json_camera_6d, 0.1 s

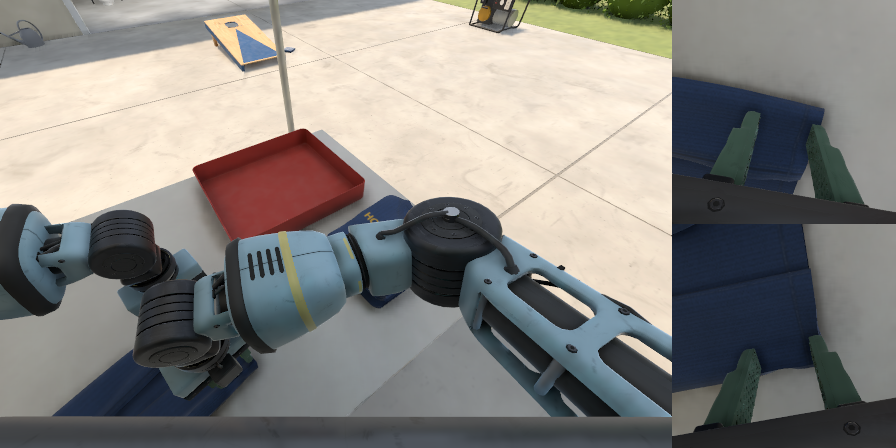R -173 241 448, 0 65 76, 69 -55 47, 41. L -283 160 518, 1 64 77, 68 -56 47, 40. Base. Head 0 50. Camera 531, 0 -64 -77
{"right": {"position": [-0.173, 0.241, 0.448], "rotation": [-0.728, -0.523, 0.444, 0.686, -0.554, 0.472], "gripper": 0.041}, "left": {"position": [-0.283, 0.160, 0.518], "rotation": [-0.732, -0.520, 0.439, 0.681, -0.565, 0.466], "gripper": 0.040}, "base": [0.000, 0.000, 0.000], "head": [0.000, 0.873]}

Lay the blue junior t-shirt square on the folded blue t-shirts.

{"right": {"position": [-0.174, 0.248, 0.456], "rotation": [-0.728, -0.524, 0.443, 0.686, -0.555, 0.471], "gripper": 0.038}, "left": {"position": [-0.283, 0.167, 0.526], "rotation": [-0.732, -0.521, 0.439, 0.681, -0.565, 0.466], "gripper": 0.040}, "base": [0.000, 0.000, 0.000], "head": [0.000, 0.873]}
